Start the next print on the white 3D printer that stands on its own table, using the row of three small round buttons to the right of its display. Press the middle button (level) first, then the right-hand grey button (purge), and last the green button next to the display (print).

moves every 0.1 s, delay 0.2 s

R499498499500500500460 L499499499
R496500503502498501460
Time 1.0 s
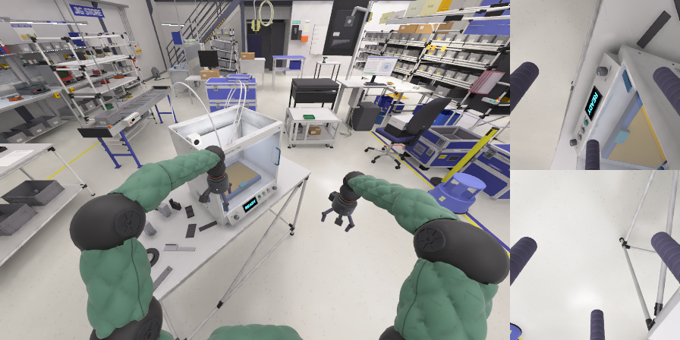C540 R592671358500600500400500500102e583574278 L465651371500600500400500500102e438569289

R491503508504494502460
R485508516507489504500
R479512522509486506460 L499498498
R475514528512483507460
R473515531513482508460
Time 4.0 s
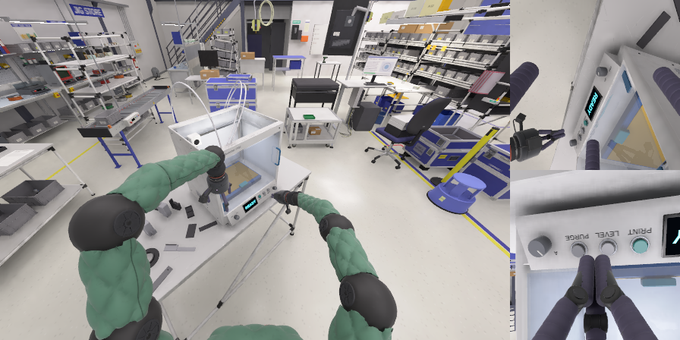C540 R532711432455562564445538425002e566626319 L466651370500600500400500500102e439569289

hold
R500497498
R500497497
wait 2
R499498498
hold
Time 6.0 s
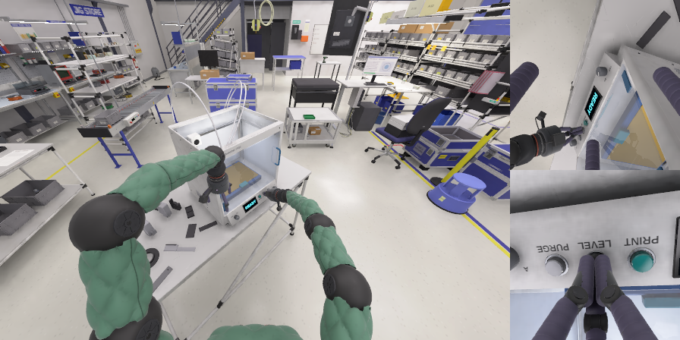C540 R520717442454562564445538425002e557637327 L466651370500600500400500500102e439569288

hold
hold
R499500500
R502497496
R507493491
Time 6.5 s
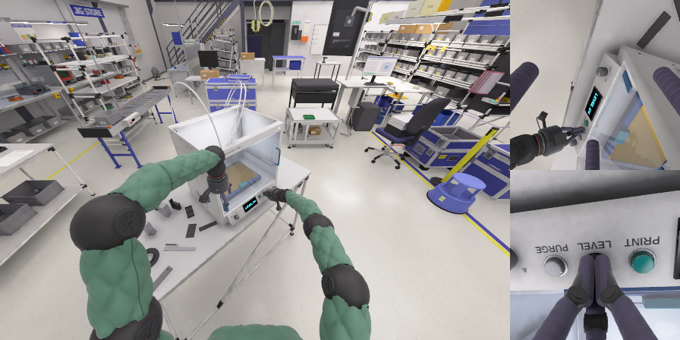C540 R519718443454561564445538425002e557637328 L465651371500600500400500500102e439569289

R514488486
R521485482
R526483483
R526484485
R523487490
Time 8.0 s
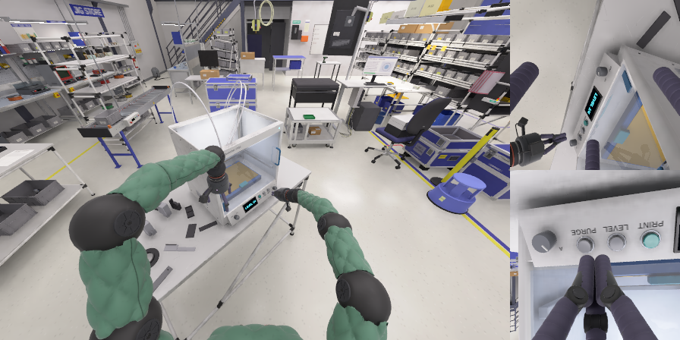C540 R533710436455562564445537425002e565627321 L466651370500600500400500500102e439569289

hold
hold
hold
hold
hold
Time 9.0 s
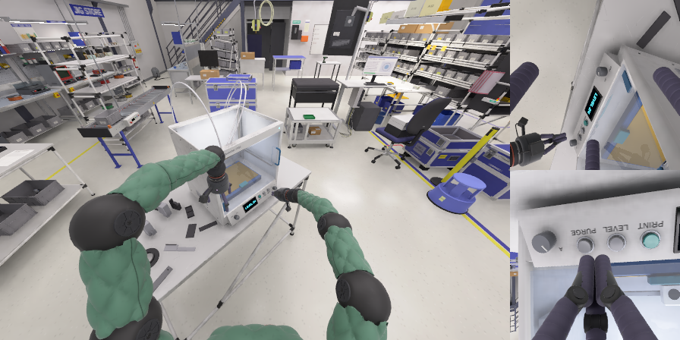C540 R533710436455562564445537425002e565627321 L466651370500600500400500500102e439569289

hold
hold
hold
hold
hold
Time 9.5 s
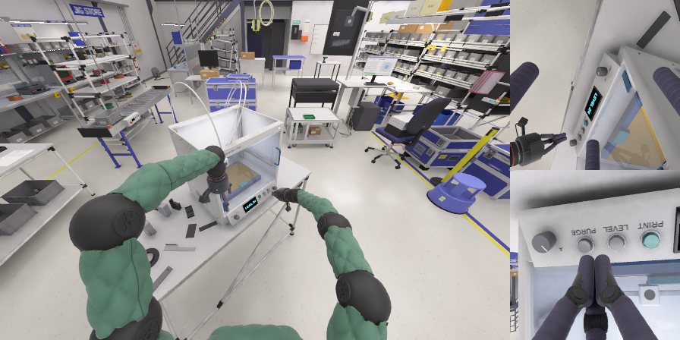C540 R533710436455562564445537425002e565627321 L466651370500600500400500500102e439569289

hold
hold
hold
hold
hold
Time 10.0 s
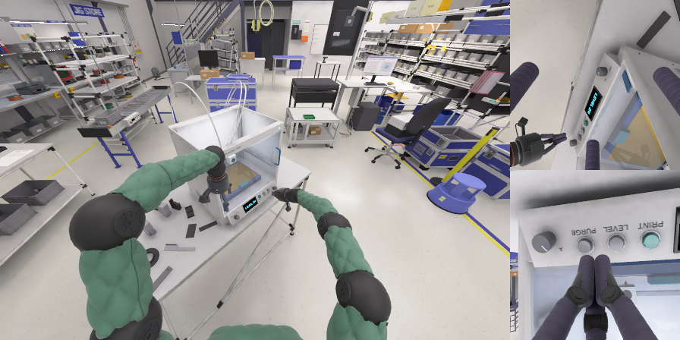C540 R533710436455562564445537425002e565627321 L466651370500600500400500500102e439569289

hold
hold
hold
hold
hold
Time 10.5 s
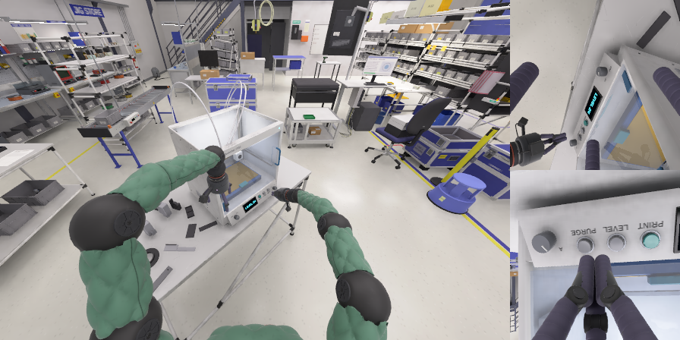C540 R533710436455562564445537425002e565627321 L466651370500600500400500500102e439569289

hold
hold
hold
hold
hold
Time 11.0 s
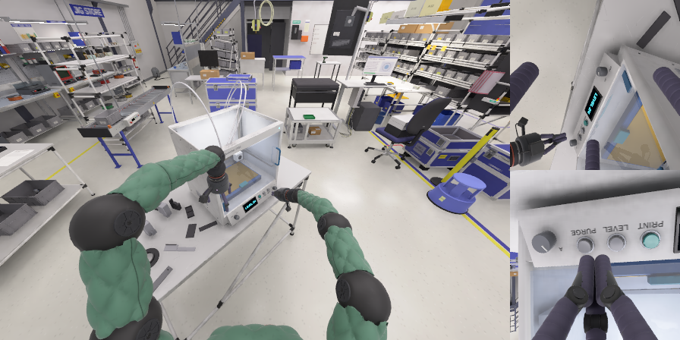C540 R533710436455562564445537425002e565627321 L466651370500600500400500500102e439569289

hold
hold
hold
hold
hold
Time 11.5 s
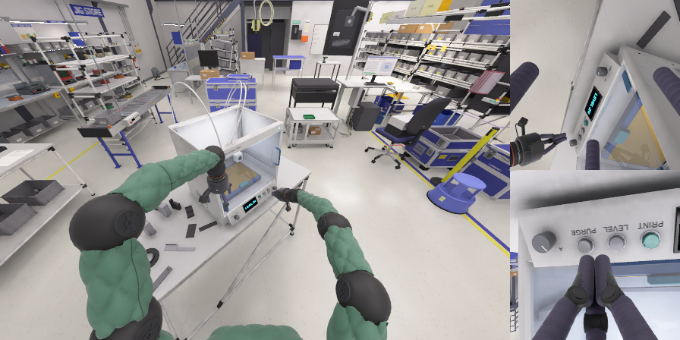C540 R533710436455562564445537425002e565627321 L466651370500600500400500500102e439569289

hold
hold
hold
hold
hold
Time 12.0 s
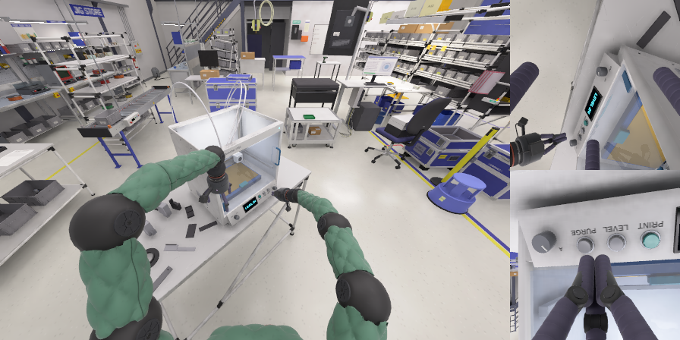C540 R533710436455562564445537425002e565627321 L466651370500600500400500500102e439569289

hold
hold
hold
hold
hold
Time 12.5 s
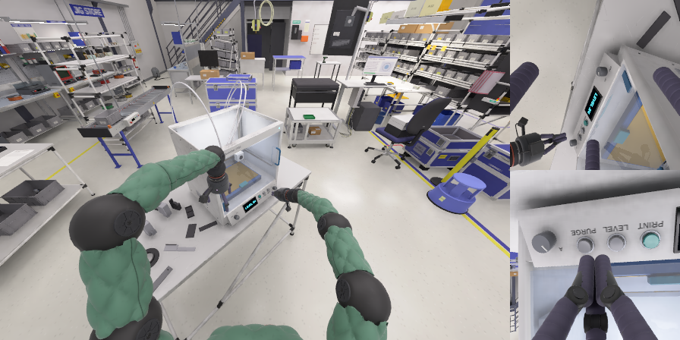C540 R533710436455562564445537425002e565627321 L466651370500600500400500500102e439569289

hold
hold
hold
hold
hold
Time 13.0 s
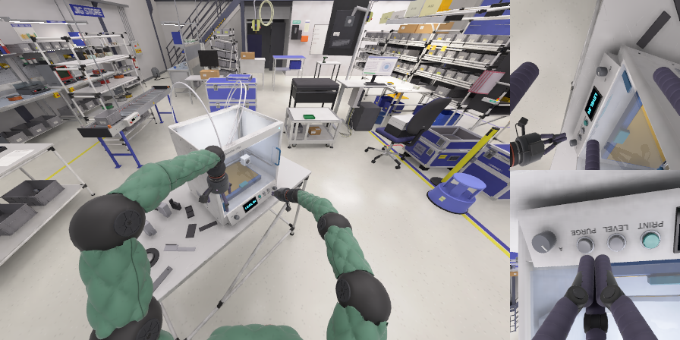C540 R533710436455562564445537425002e565627321 L466651370500600500400500500102e439569289

hold
hold
hold
hold
hold
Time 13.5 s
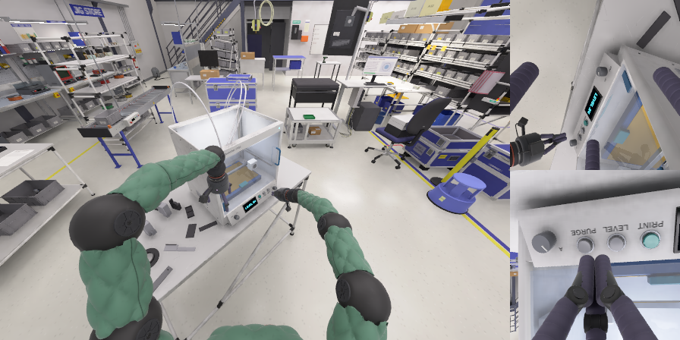C540 R533710436455562564445537425002e565627321 L466651370500600500400500500102e439569289

hold
hold
hold
hold
hold
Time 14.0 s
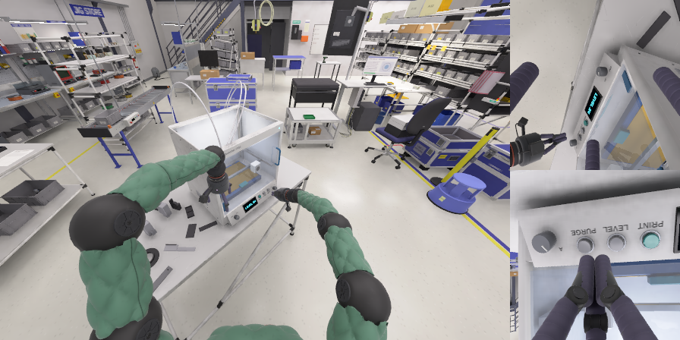C540 R533710436455562564445537425002e565627321 L466651370500600500400500500102e439569289

hold
hold
hold
hold
hold
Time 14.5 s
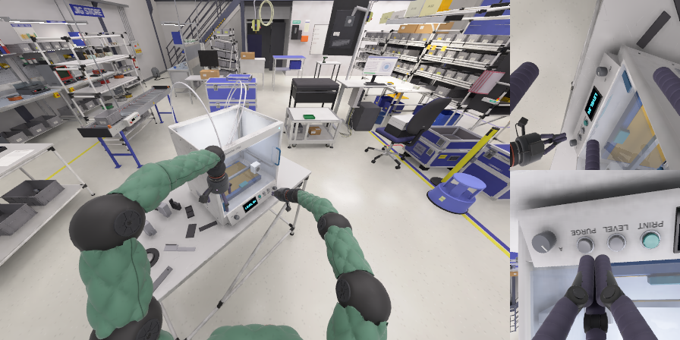C540 R533710436455562564445537425002e565627321 L466651370500600500400500500102e439569289

hold
hold
hold
hold
hold
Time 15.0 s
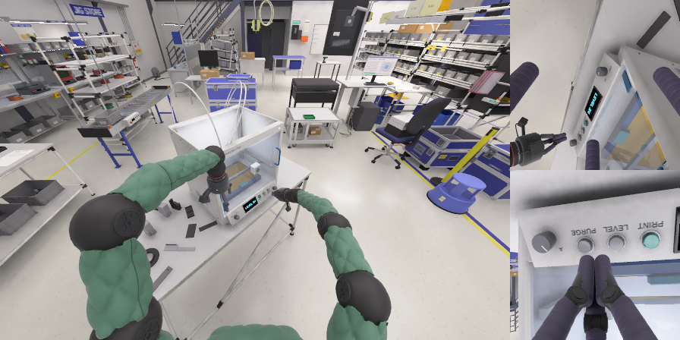C540 R533710436455562564445537425002e565627321 L466651370500600500400500500102e439569289

hold
hold
hold
hold
hold
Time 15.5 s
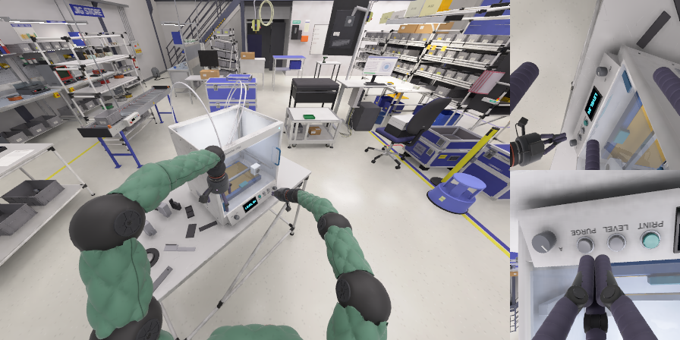C540 R533710436455562564445537425002e565627321 L466651370500600500400500500102e439569289

hold
hold
hold
hold
hold
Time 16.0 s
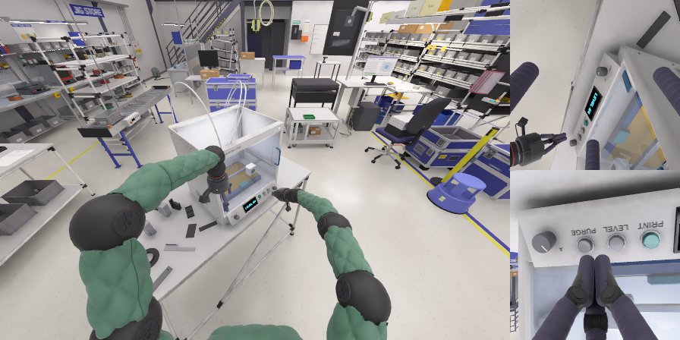C540 R533710436455562564445537425002e565627321 L466651370500600500400500500102e439569289

hold
hold
hold
hold
hold
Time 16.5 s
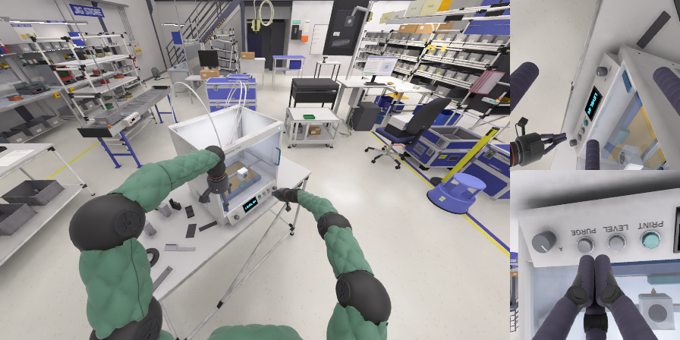C540 R533710436455562564445537425002e565627321 L466651370500600500400500500102e439569289

hold
hold
hold
hold
hold
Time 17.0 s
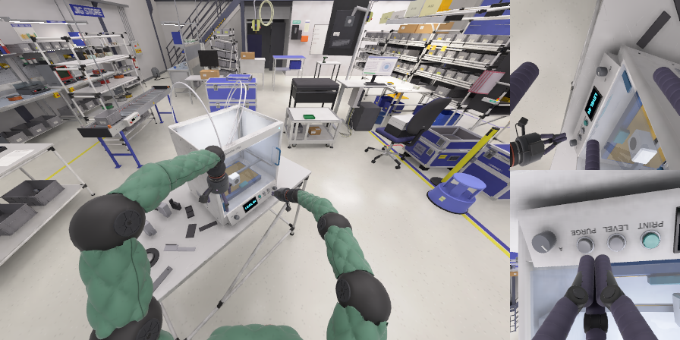C540 R533710436455562564445537425002e565627321 L466651370500600500400500500102e439569289

hold
hold
hold
hold
hold
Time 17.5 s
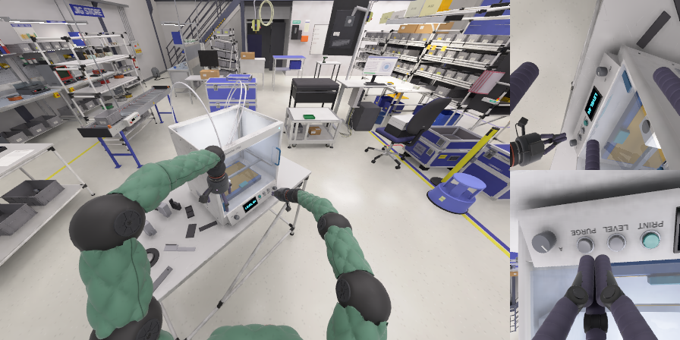C540 R533710436455562564445537425002e565627321 L466651370500600500400500500102e439569289

hold
hold
hold
hold
hold
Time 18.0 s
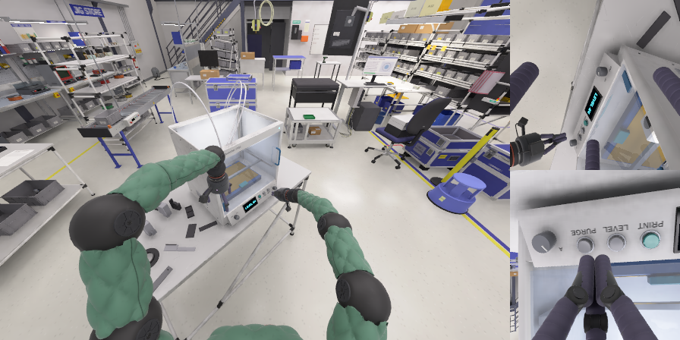C540 R533710436455562564445537425002e565627321 L466651370500600500400500500102e439569289

hold
hold
hold
hold
hold
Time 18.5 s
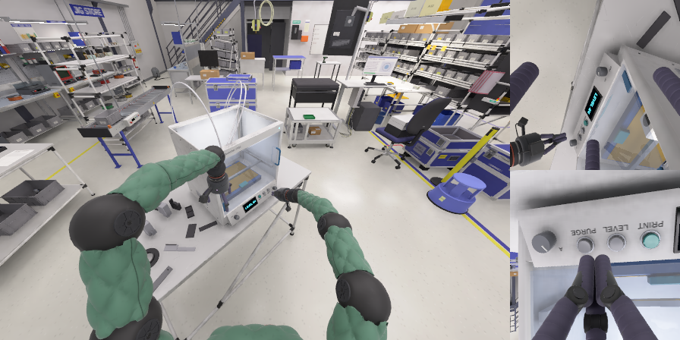C540 R533710436455562564445537425002e565627321 L466651370500600500400500500102e439569289

hold
hold
hold
hold
hold
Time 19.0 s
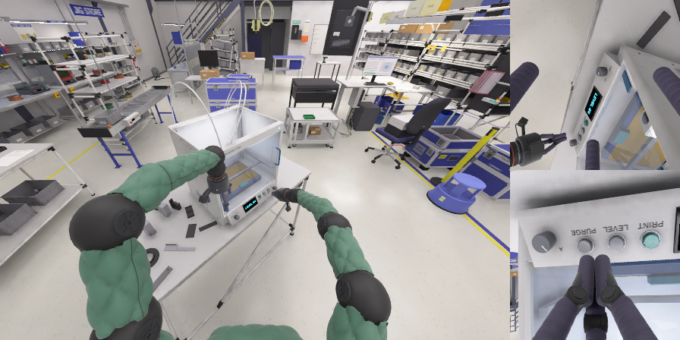C540 R533710436455562564445537425002e565627321 L466651370500600500400500500102e439569289

hold
hold
hold
hold
hold
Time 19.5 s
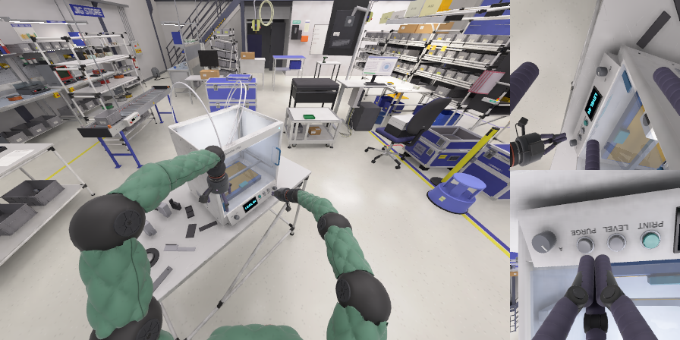C540 R533710436455562564445537425002e565627321 L466651370500600500400500500102e439569289

hold
hold
hold
R499502506
R497505514
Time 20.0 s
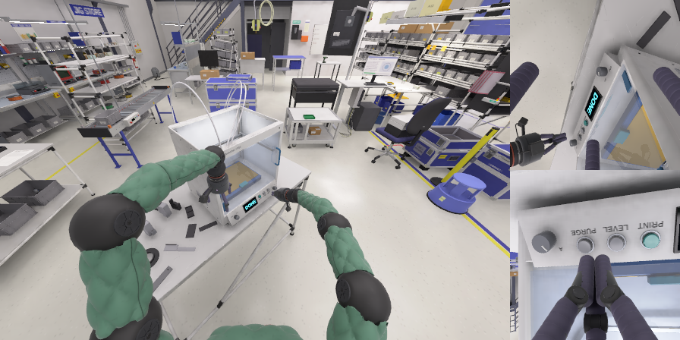C540 R533710436455562564445537425002e565627321 L466651370500600500400500500102e439569289

R495510523
R493512527500501500500
R492512525
R491510520
R491507514
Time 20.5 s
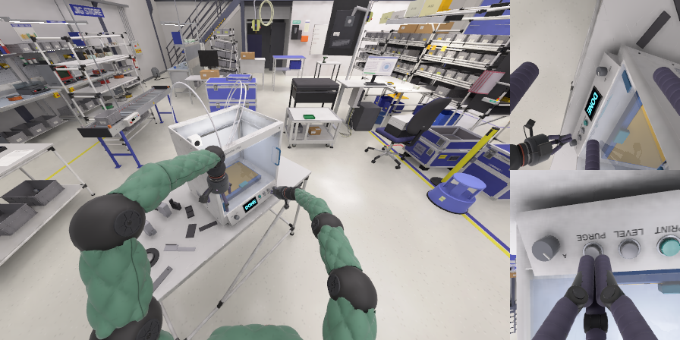C540 R531715445455562564445537425002e562637327 L466651371500600500400500500102e439569289

R491505510
R493504507
R495502504
R497501502
hold
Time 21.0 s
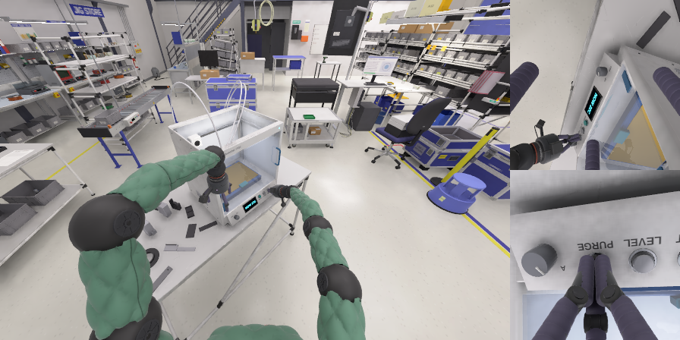C540 R528718450455562564445537425002e558644330 L466651370500600500400500500102e439569289

hold
hold
R502497496
R506493490
R509489481
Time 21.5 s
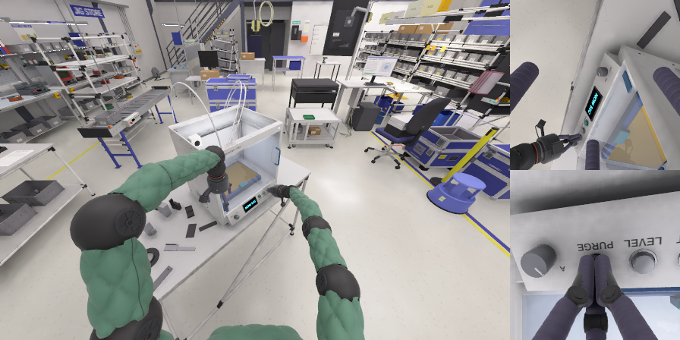C540 R527718451455562564445537425002e558645331 L465651371500600500400500500102e439569290

R508485471
R499483462
R489485456
R478490456e499469481
R474494459 L499499499
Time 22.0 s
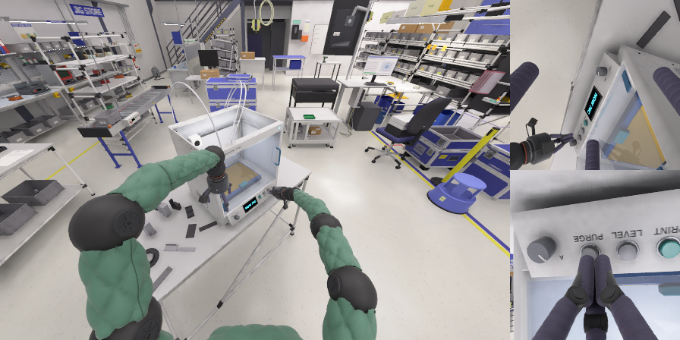C540 R529713439455561565444538426002e562631323 L466651370500600500400500500102e439569288

R475497468
R481498477
R489498487
R495498493
hold
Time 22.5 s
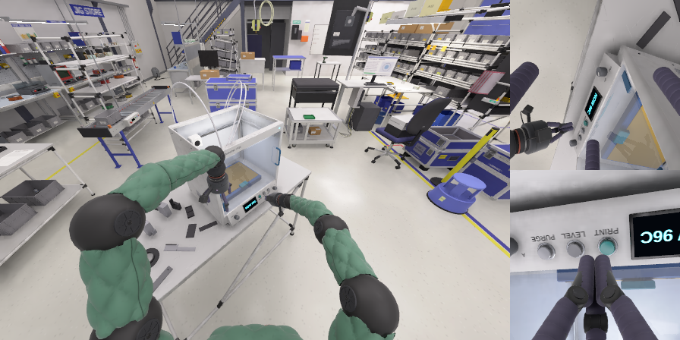C540 R520712427455562565444537426002e560624317 L466651370500600500400500500102e439569289

hold
hold
hold
hold
hold
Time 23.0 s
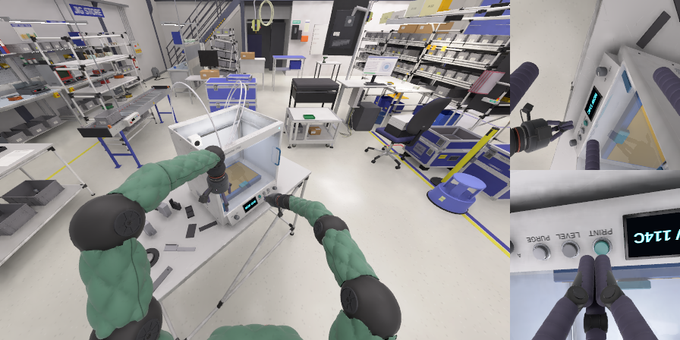C540 R520712427455562564445537426002e560624316 L465651370500600500400500500102e439569289

hold
hold
hold
hold
hold
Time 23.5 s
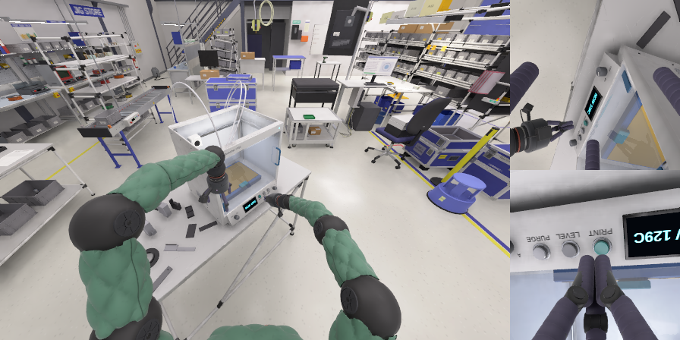C540 R520712427455562565445537426002e560624316 L466651370500600500400500500102e439569289

hold
hold
hold
hold
hold
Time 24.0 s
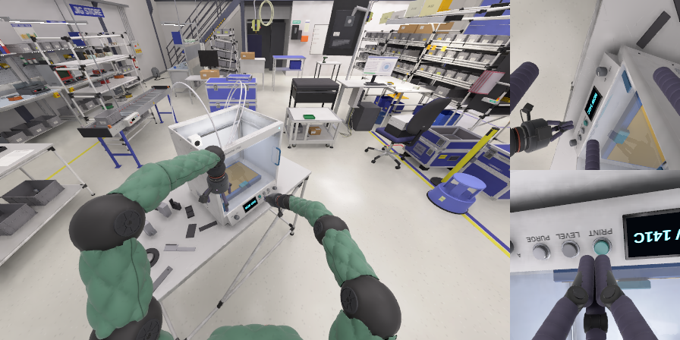C540 R520712427455562565445537426002e560624316 L466651370500600500400500500102e439569289

hold
hold
hold
hold
hold
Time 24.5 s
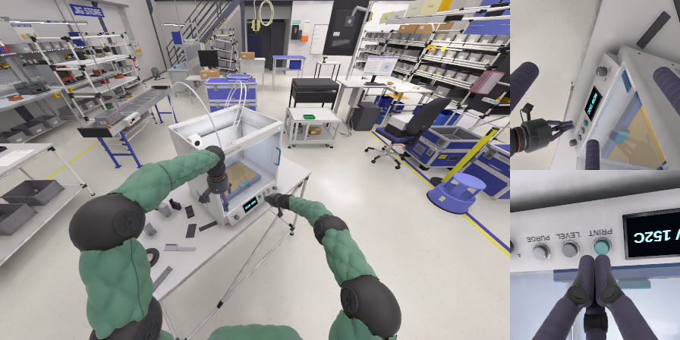C540 R520712427455562565445537426002e560624316 L466651370500600500400500500102e439569289

hold
hold
hold
hold
hold
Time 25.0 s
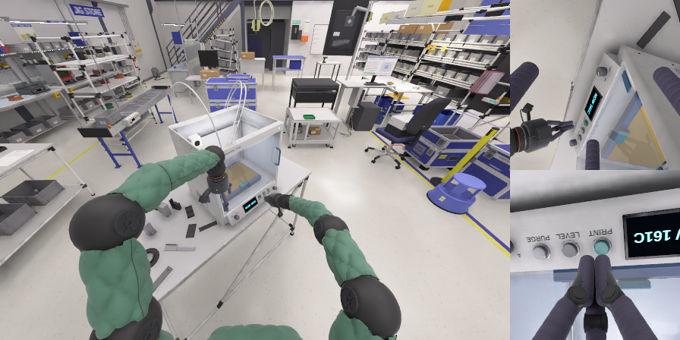C540 R520712427455562565445537426002e560624316 L466651370500600500400500500102e439569289

hold
hold
hold
hold
hold
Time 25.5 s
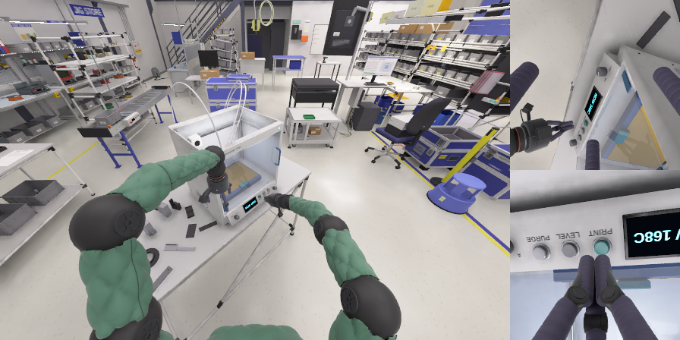C540 R520712427455562565445537426002e560624316 L466651370500600500400500500102e439569289

hold
hold
hold
hold
hold
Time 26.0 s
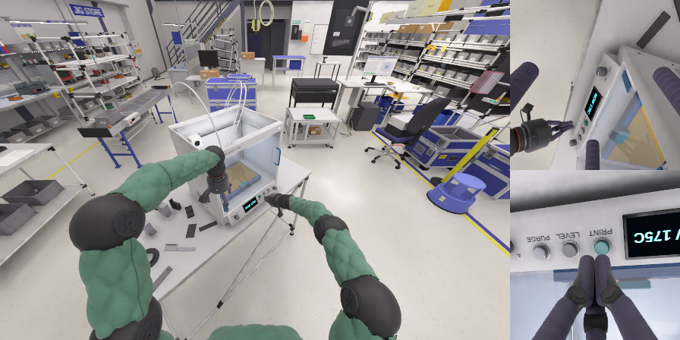C540 R520712427455562565445537426002e560624316 L466651370500600500400500500102e439569289

hold
hold
hold
hold
hold
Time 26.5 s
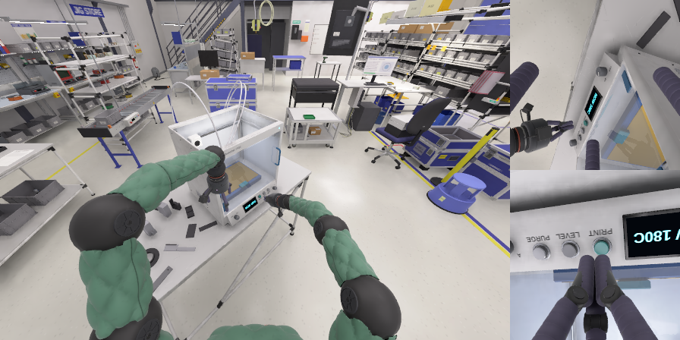C540 R520712427455562565445537426002e560624316 L466651370500600500400500500102e439569289

hold
hold
hold
hold
hold
